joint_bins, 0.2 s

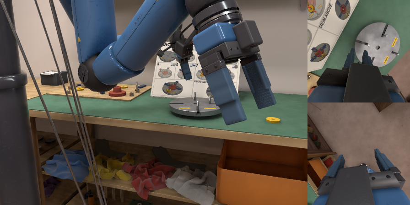R joints 72 -4 135 0 -104 0, 197 -576 224, 14 -43 -89, -95 -31 0, 94. L joints -8 17 93 5 -95 -17, 587 125 132, 26 -13 -96, -43 -90 0, 26. Torso joints 801. Base. Camera -117 -852 337, 46 85 -26, 88 -48 -1

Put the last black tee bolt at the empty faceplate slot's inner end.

128 128 128 128 128 128 255 150 125 138 126 111 129 72 128 128 128 128
